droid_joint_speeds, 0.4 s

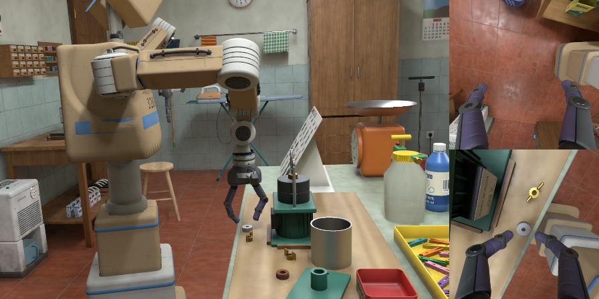R joints 96 26 -123 111 -60 -6 -14, 334 -216 54, 0 0 -100, -100 -9 0, 37, tips 0 -27 146, 0 26 146. L joints -40 138 -81 79 49 42 -134, 166 714 231, 0 0 -100, 0 -100 0, 126, tips 0 75 146, 0 -74 147. Torso joints 539. Base. Camera 117 -1365 470, 14 97 -19, 99 -15 -5

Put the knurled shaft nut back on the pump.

[-0.14, -0.03, -0.04, -0.13, 0.08, -0.08, -0.10, 0.76, 0.000, 0.011, -0.001, 0.000, -0.011, 0.000, 0.00, 0.00, 0.00, 0.00, 0.00, 0.00, 0.00, 0.00, 0.000, 0.000, 0.000, 0.000, 0.000, 0.000, 0.000, 0.000, 0.000, 0.000]
